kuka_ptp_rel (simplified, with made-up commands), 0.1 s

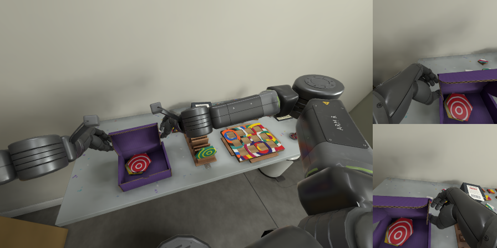R joints 99 46 -101 129 41 -70 125, 465 -84 157, 21 46 -86, 94 -34 5, 20, tips 14 29 124, 22 64 125, 4 64 125, -12 64 122, -28 67 109. L joints 101 49 -102 128 -137 66 -64, 469 105 157, 18 -42 -89, -96 -28 -7, 18, tips 14 -31 124, 21 -65 125, 4 -65 125, -12 -65 121, -28 -67 109. Torso joints 291. Base. Camera 91 -30 547, 68 -27 -69, -36 -93 2

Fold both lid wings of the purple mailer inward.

R: PTP_REL {A1 0.04, A2 0.06, A3 0.04, A4 -0.10, A5 0.25, A6 0.19, A7 -0.23}
R: GRIP(22.1)
L: GRIP(26.6)
L: SET_thumb({thumb_x 0.4, thumb_y 1.0, thumb_z -0.2})
